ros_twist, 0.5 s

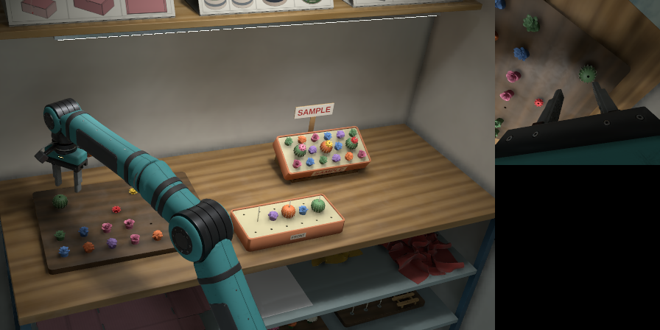R 817 505 101, 0 0 -100, 57 82 0, 55. Base. Camera -756 440 1190, 81 -24 -54, -22 -97 10

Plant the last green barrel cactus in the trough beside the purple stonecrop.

twist: {linear: {x: 0.007, y: 0.031, z: -0.042}, angular: {x: 0.00, y: 0.00, z: 0.00}}
gripper: {position: 0.055}
cmd_vel: {linear: {x: 0.000, y: 0.000}, angular: {z: 0.000}}
